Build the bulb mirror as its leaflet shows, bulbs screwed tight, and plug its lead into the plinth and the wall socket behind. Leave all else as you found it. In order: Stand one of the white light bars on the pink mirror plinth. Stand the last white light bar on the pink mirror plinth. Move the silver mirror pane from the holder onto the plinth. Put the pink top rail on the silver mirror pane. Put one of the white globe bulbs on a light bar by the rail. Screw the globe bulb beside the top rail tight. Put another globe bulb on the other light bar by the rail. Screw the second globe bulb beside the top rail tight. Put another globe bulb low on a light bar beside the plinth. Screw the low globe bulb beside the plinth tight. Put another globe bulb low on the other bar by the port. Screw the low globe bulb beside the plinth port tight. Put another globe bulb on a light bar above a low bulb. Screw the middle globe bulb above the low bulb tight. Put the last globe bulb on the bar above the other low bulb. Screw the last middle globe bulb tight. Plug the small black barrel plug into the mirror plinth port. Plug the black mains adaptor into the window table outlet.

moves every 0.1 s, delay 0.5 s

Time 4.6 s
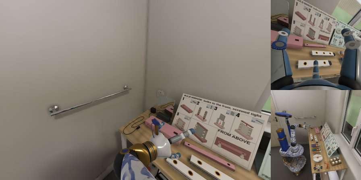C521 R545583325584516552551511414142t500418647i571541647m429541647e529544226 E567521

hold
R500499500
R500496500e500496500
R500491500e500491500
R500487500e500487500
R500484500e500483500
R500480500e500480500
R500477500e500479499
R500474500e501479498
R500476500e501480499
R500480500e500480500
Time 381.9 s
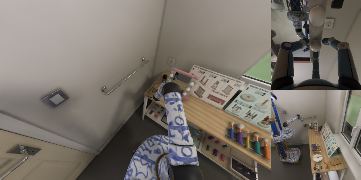C550 R585662417561501580426465557042t500470647i525514646m475514647e544591326 E522550

hold
hold
Rt500503500i498499501m503499500
Rt500505500i496498501m505498500
Rt500505500i496498500m505497500
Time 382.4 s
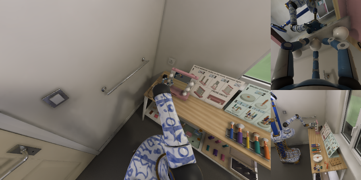C550 R585662417561501579434556550042t500470647i525514646m475514647e533593325 E522550

Rt500505500i495497500m505497500
Rt500505500i495497500m505497500
Rt500501500i495497500m505497500
Rt500503498i496498498m504498498
Rt500509496i490495495m510494495
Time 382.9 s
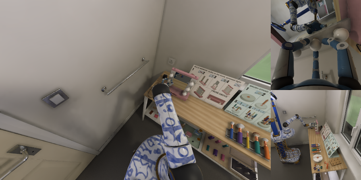C550 R585662417562501579435557550038t500473647i524514647m477513647e532593325 E522550

Rt500514494i485492491m515491491
Rt500515494i483491491m517490491
R500500499503500503500
R500500499514500519500i484491492
R500499500527500536500e522494501
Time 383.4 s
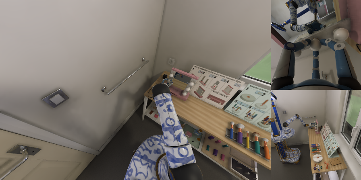C550 R585662417562501579435557550029t500476647i520511647m481511647e532593325 E522550

R500499500533500544500
R500500501534500545500
R500500501534500544500
R500500500534500545500
R500500500534500545500
R500500500534501544500e528504499
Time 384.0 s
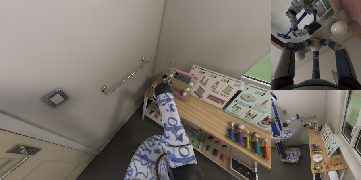C550 R585662417562501579423525560027t500478646i519511646m482511646e537592326 E522550

R500500501534500545500
R500501501534500545500
R500501500534500544500
R500500500534500544500
R500500500534500544500
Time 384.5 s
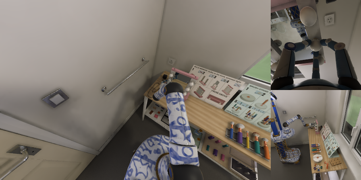C550 R585661417562501579448426542027t500478646i519511646m482511646e550591326 E522550

R499500500534500544500e527512495
R499500500534500544500
R500500500535500545500m515489492
R500500500535500545500
R499500500533501542500
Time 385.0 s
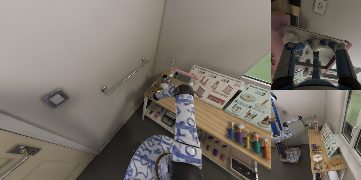C550 R586661417562502579528406480027t500478646i519511646m482511646e564594324 E522550

R499499500527501534500
R500499500520500525500e515514494
R500499500517499521500
R499499500516500520500t500513495m514486491
R499500500516500520500
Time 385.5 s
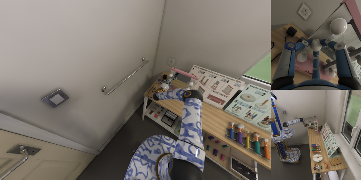C550 R586661417562502579578486439027t500478646i519511646m482511647e578602321 E522550

R499500500516500520500
R499499500512500515500i481495492m512483491
R500500500500500500500
Ri479498491m509480491
hold
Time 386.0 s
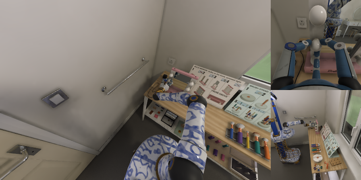C550 R585661417562502579568550445027t500479646i520509646m484513647e586610318 E522550

Ri479499492m509480491
hold
Rt500512494i480497492m510481491
Rt500506498i491498497m506493497
Rt500499500i500499500m501500500
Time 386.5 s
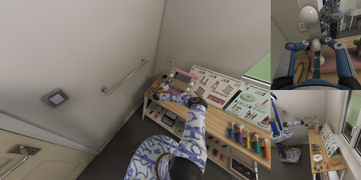C550 R586661417562502578559565452027t500478647i521508646m485514646e588612317 E522550

Ri501501500m499500500
Rt500498500i501501500m498500500
Rt500498500i501501500m498500500
Rt500497500i502502500m497501500
Rt500493500i505506500m492502500
Ri504506500m492501500
Ri502504500m494500500
Ri500502500m497499500
R499499498499500499500
R496499495498500497500m499499500
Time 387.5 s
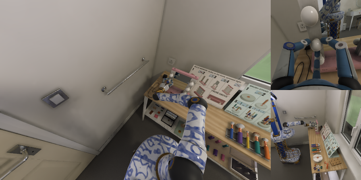C550 R586661417562502579559566452035t500474647i525510647m481516647e588612317 E522550

R494499492496500494500
R492500489494500493500
R490499488494500492500
R490499488494500492500
R491499489494500492500
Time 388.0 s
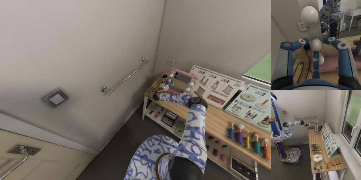C550 R585661417562502579559564452046t500469647i527515647m474516647e588612317 E522550

R493499491495500493500
R496500494497500496500
hold
hold
hold
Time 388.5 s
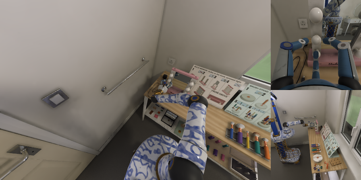C550 R581661411562502579567551446046t500469647i527515647m474515647e586609318 E522550

R499500499499500499500t500501500i499500500m501499500
R496504499493500497500t500506500i495498500m505497500
R492510498487500494500
R486518497480499492500t500506500i495497500m505497500
R481524495475498490500t500505500i495497500m505497500
R476531494471496488500t500502499i498499499m503499499
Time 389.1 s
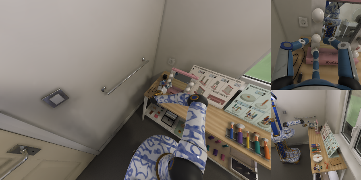C550 R579661409562502579570544444046t500469647i527515647m474515647e585607318 E522550

R473535493469494488500t500506498i493496497m508496497
R474534494471493489500t500502499i497498499m503498499
R476531494473492490500t500506498i493496497m507495497
R481524495477492492500t500509497i489494495m511493495e489502504
R485519496480493494500t500498502i503501502m496502502
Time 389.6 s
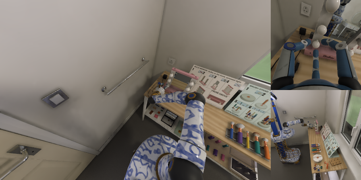C550 R573669407561516577575517437032t500476647i521512647m479512647e581605320 E522550

R490514497484494495500t500494502
R493509499488495496500
R496504499493497499500i503502501
Rm499501500
hold
